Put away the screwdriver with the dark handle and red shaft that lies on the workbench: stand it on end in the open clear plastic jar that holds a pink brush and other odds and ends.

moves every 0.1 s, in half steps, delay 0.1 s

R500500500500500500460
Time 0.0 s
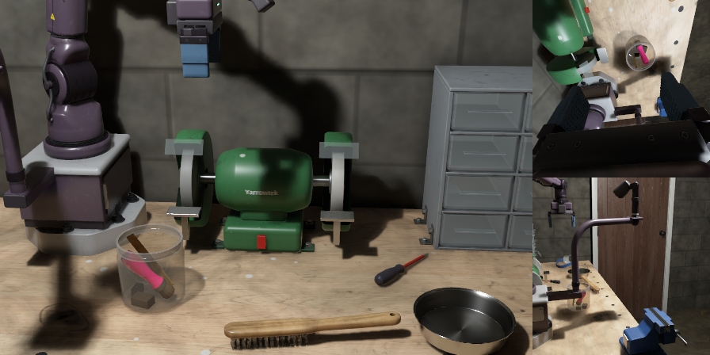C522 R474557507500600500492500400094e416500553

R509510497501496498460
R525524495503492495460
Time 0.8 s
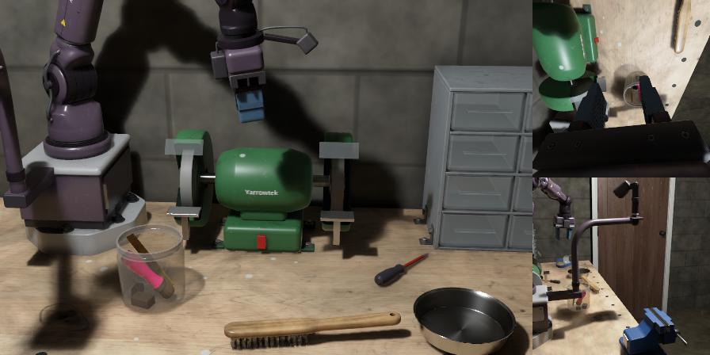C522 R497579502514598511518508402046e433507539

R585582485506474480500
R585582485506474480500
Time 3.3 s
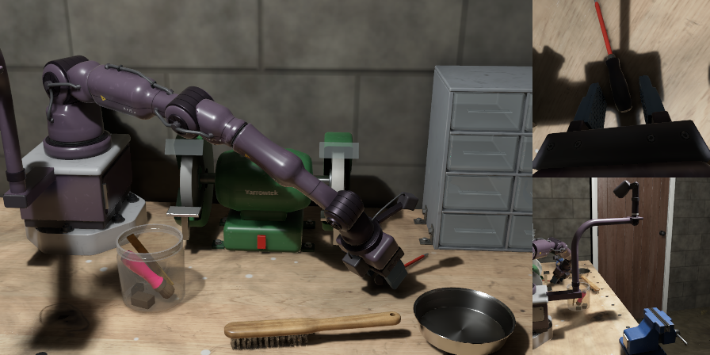C522 R551649506546581536561500421046e468578519

hold
R501500498
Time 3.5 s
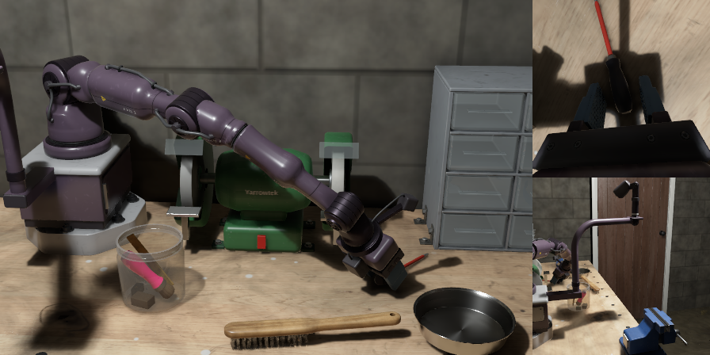C522 R552649506546581536561500421046e468578518

hold
hold
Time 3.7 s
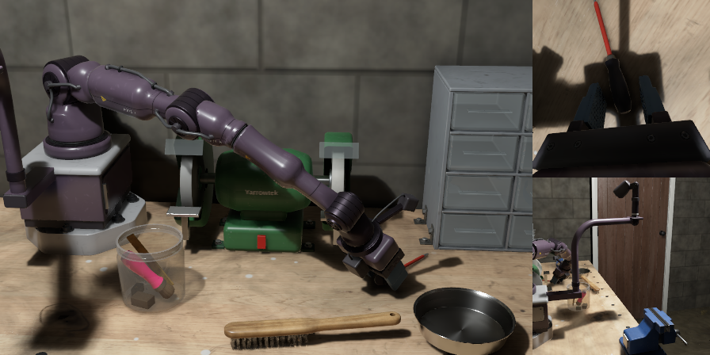C522 R552649506547581536561500421046e468579519

R499500502500500500460
R499500502500500500460
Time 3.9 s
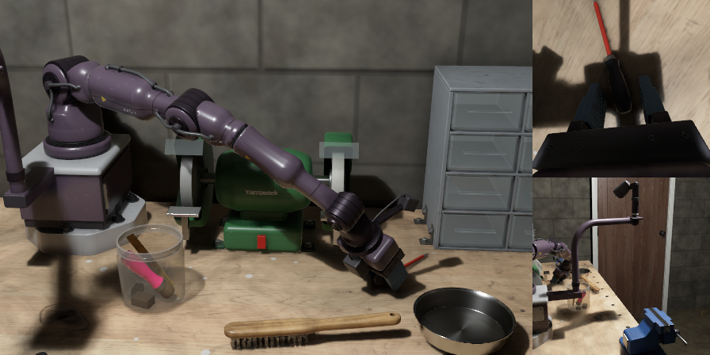C522 R552649506546581536561500421046e468579519

R500500500500500500460
R501500498500500500476
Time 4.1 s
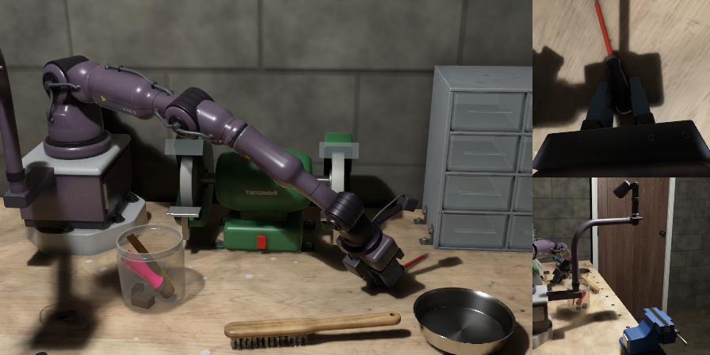C522 R552649506547581536561500421021e468578518

hold
hold
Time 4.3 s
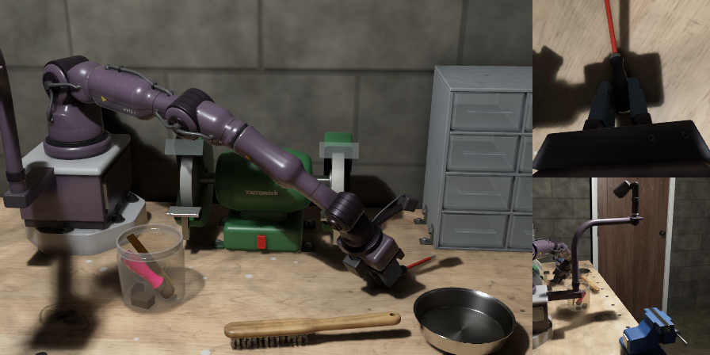C522 R552649506547581536561500421021e468579519

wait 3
R491482496502502504500
R478460493503504509500
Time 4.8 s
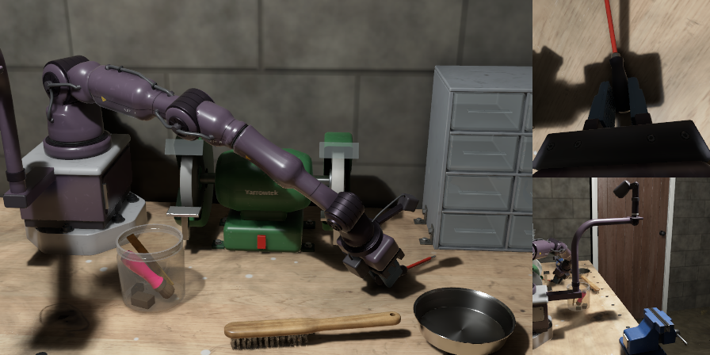C522 R551649506546581536561501421021e467577518

R462436484504508515500
R445424482504512519500
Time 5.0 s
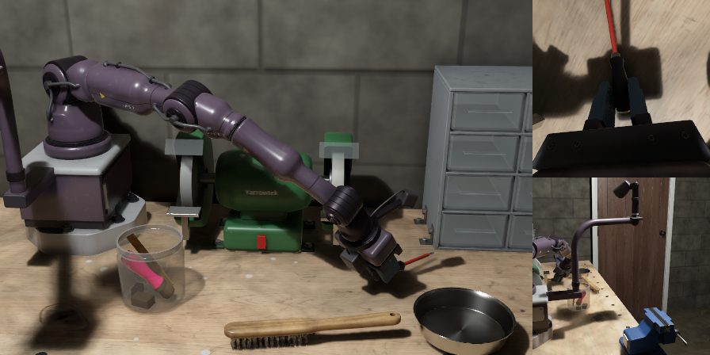C522 R548644505544582536559504420021e466568516

R426420477502514526500
R415424476502516530500
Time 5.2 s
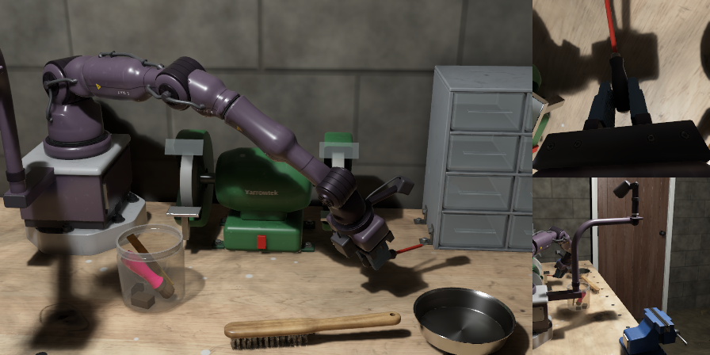C522 R542635503539585535554509417021e462555515

R403432476500516532500
R397440477499516533500
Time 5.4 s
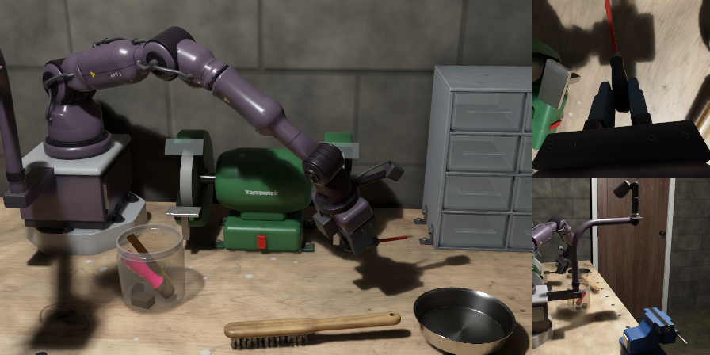C522 R532627500531589533548515413021e458544515

R394444479498516532500
R393446484496516531500
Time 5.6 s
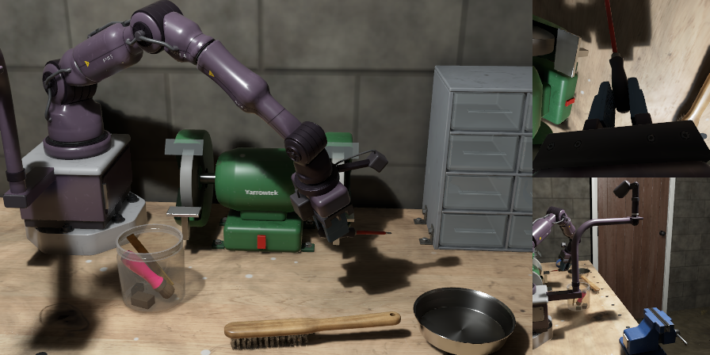C522 R521621497522593530540520410021e453535517

R390448489495514533500
R389450490495514533500
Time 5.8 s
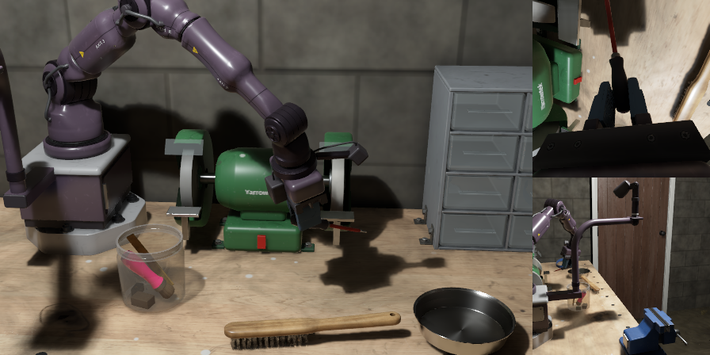C522 R509615496514595527532522408021e449527520

R388450495495514533500
R387450496495512533500
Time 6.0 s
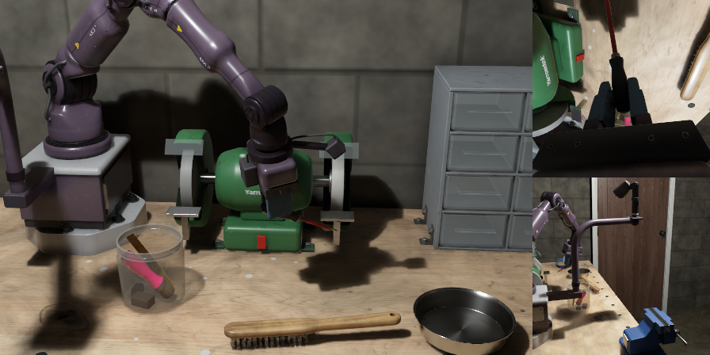C522 R497609495504597525524523406021e444521524

R387450499493512532500
R386450501493512532500
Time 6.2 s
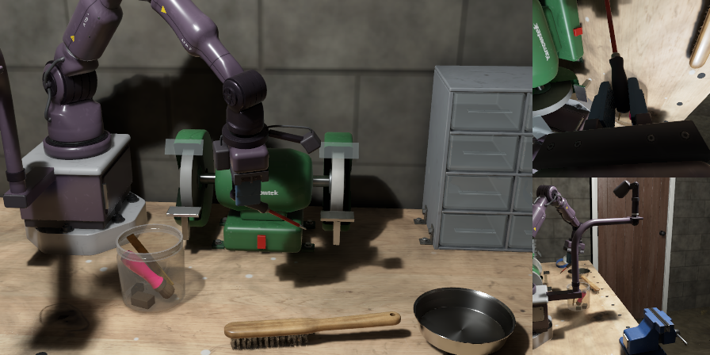C522 R484604494493597523517523404021e440515528

R386452501493512532500
R386456501493512532500
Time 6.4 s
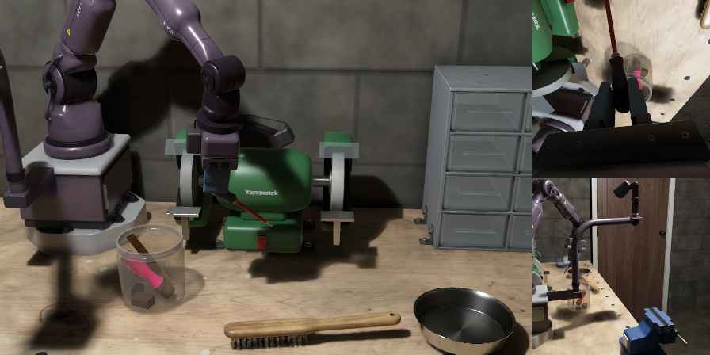C522 R472598495484596520510522403021e435511532

R384460501490512532500
R382466500489512534500
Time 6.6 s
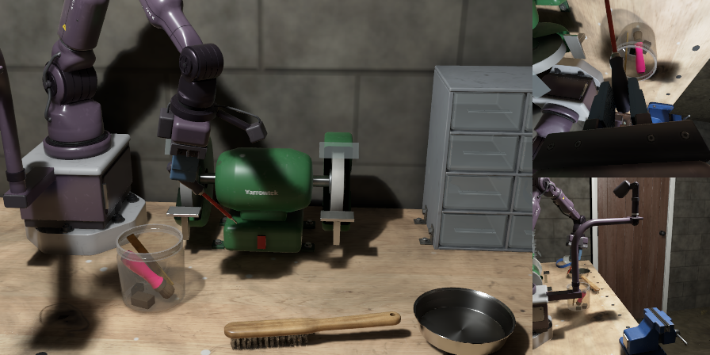C522 R459594495474595519503520402021e430507536

R386476501489512534500
R395486499490512532500
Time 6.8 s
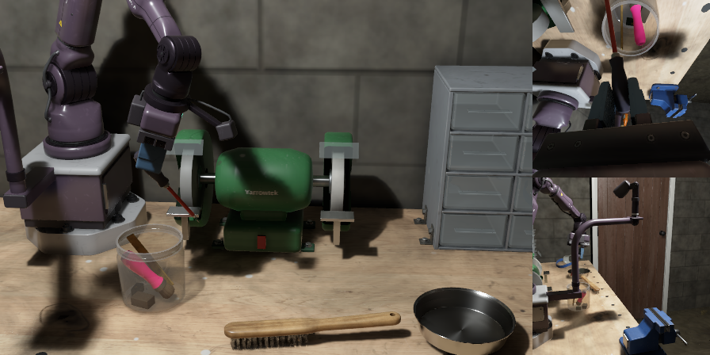C522 R446591495463592516496516401021e427505539

R419490499493508524500
R445494499494506516500
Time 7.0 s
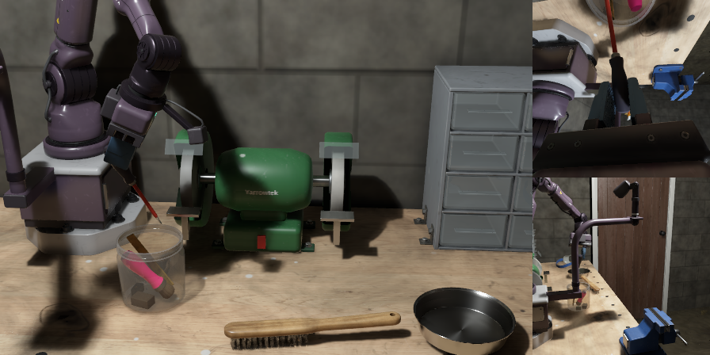C522 R436589494454588515491512401021e425504540

R472498498496504509500
hold
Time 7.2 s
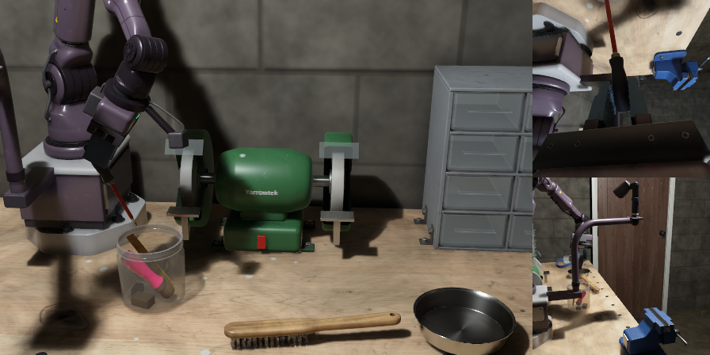C522 R431589495451586514488509401021e424504541

hold
hold
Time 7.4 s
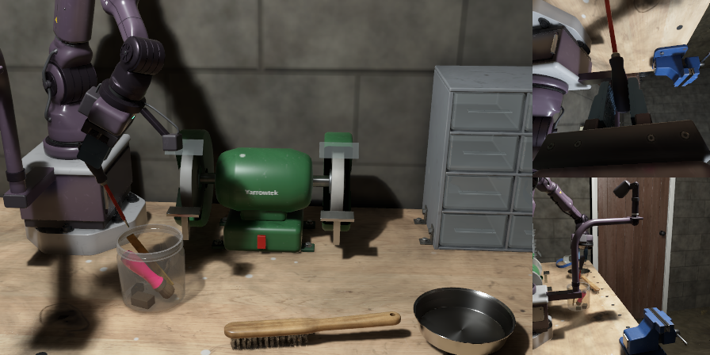C522 R431589494450585514488509401021e424504541

R507518500
R513538502
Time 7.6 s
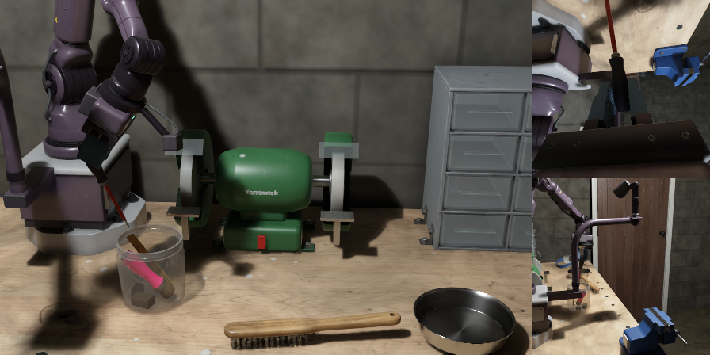C522 R431589494450585514488509401021e425504540

R519554503
R523560501
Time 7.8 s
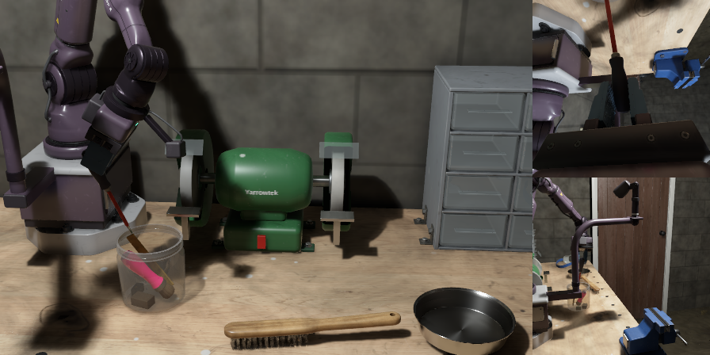C522 R432593494450585514488509401021e427505539

R523562501
R522560503
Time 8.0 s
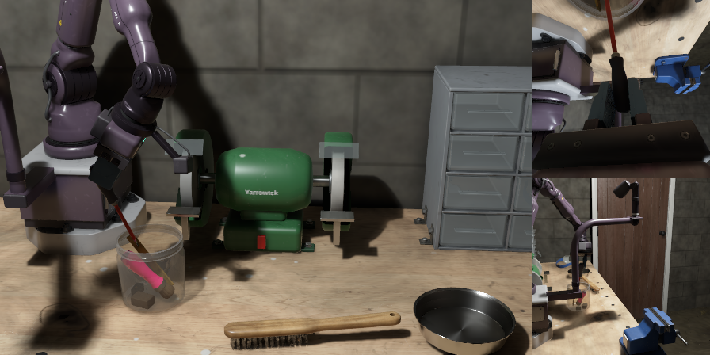C522 R434600495449585514488509401021e431508536

R522554503
R521548502
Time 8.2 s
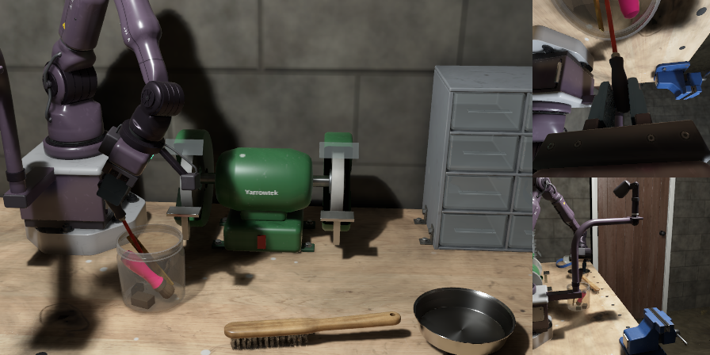C522 R437608495449585514488509401021e437512531

R516542501
R513536502
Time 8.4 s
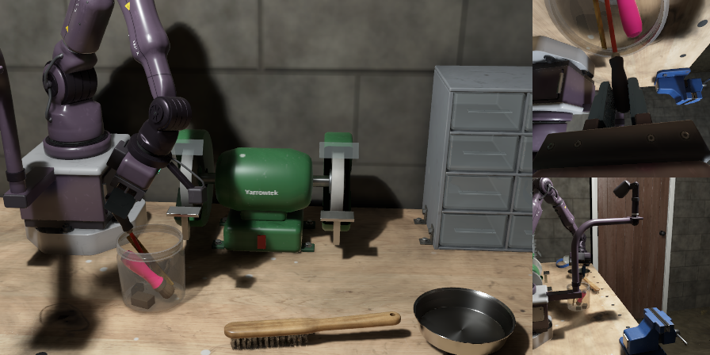C522 R440613495449585514488509401021e439515529

R511528502
R509524501
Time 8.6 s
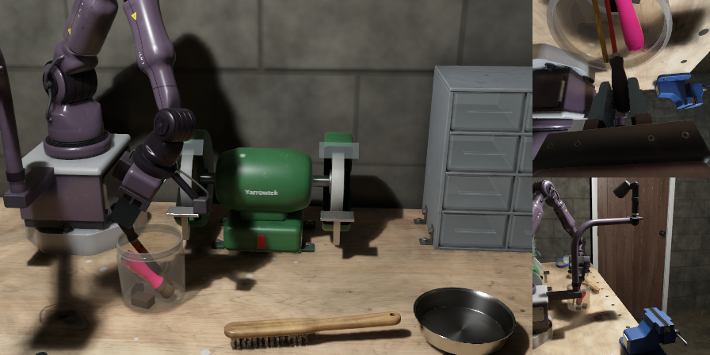C522 R441617496450585514488509401021e441517528

R507518500
R506512499
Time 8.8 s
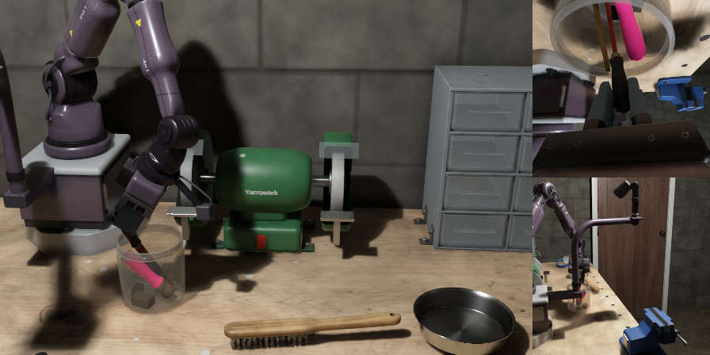C522 R442619496450585514488509401021e443518527

hold
hold
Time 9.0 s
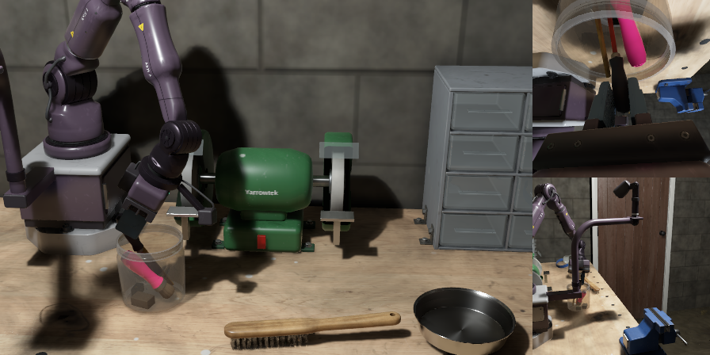C522 R442620496450585514488509401021e443519527

hold
R499500502500500500516
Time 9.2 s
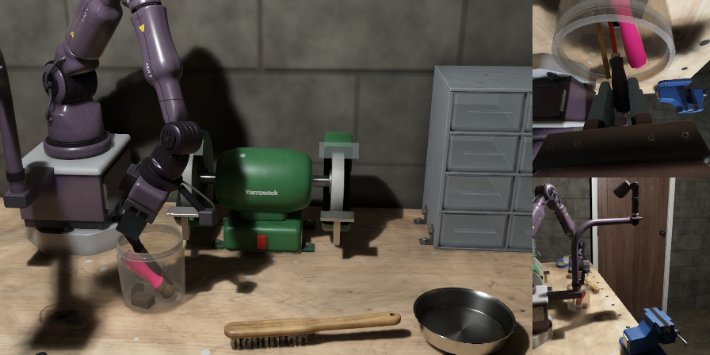C522 R442620495450585514488509401021e443518527

hold
hold
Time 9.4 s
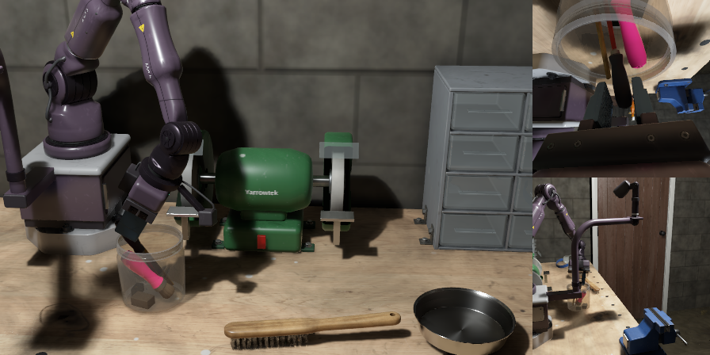C522 R442621496450585514488509401037e443518527

hold
R501492498
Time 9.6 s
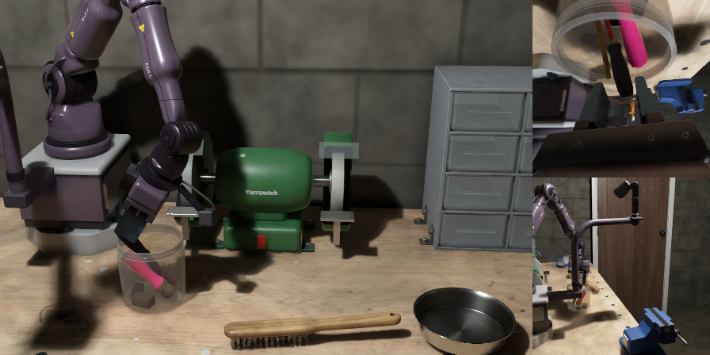C522 R442620496450585514488509401037e443518527

R502478497
R507460493
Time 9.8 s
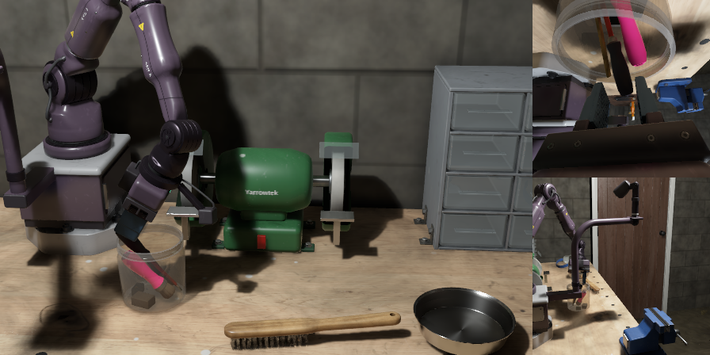C522 R442618495450585514488509401037e442517528

R513444487
R519434482
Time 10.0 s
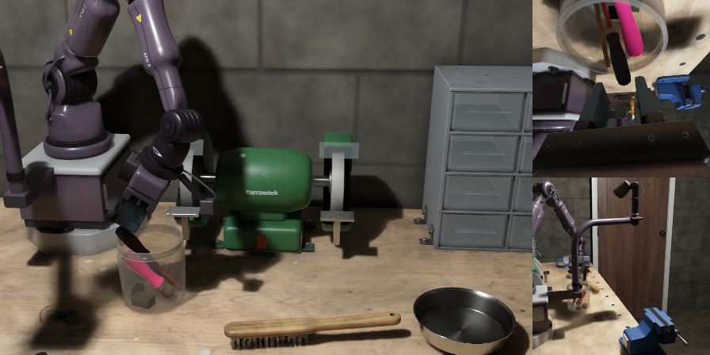C522 R444612494450585514488509401037e440515530

R526428476
R529430474
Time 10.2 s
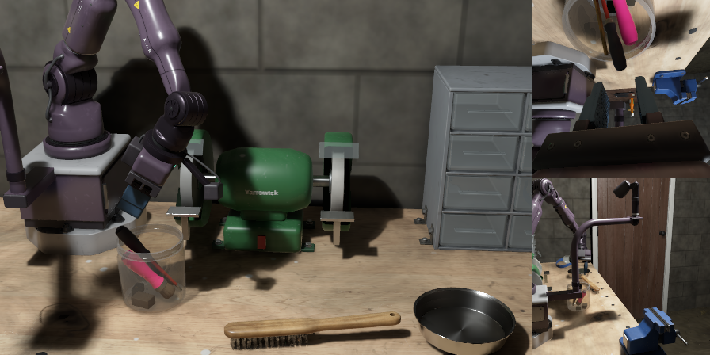C522 R447604492450585514488509401037e438513531

R529438474
R526452479
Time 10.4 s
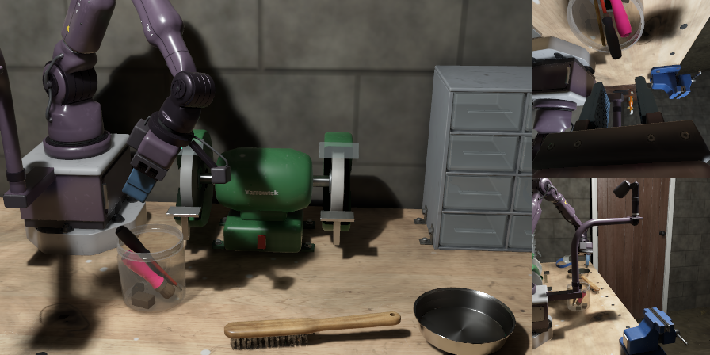C522 R450597489450585514488509401037e438513532

R520468485
R511484491
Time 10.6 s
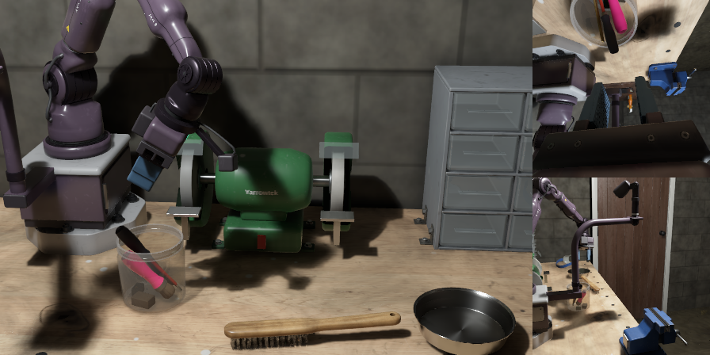C522 R452594487450585514488509401037e438513532

R505494496
hold
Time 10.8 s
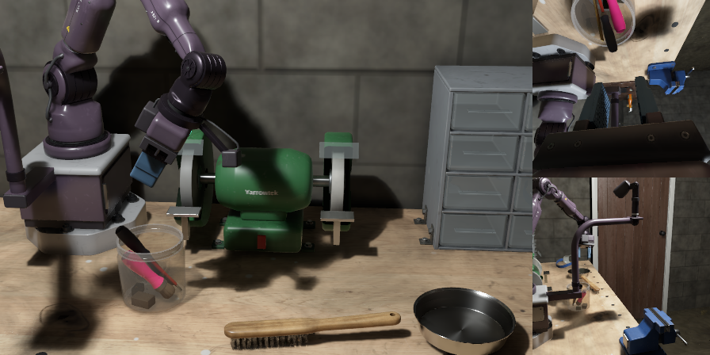C522 R453593486450585514488509401037e438513532

hold
hold
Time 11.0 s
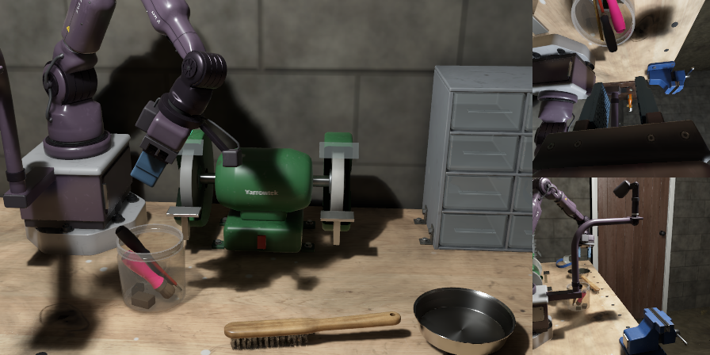C522 R453593486450585514488509401037e438513532

hold
hold
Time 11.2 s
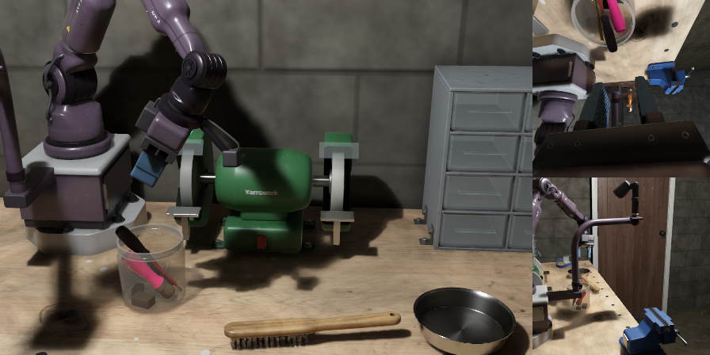C522 R453593486450585514488509401037e438513532

hold
hold
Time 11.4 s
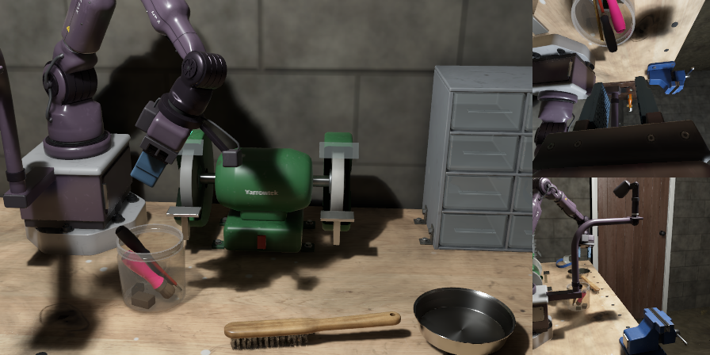C522 R453593486450585514488509401037e438513532

hold
hold
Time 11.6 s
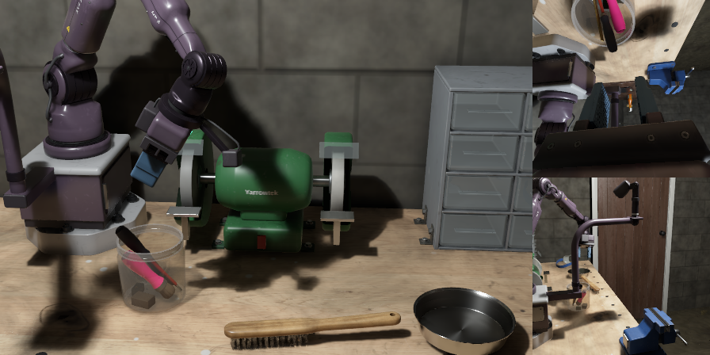C522 R453593486450585514488509401037e438513532

done
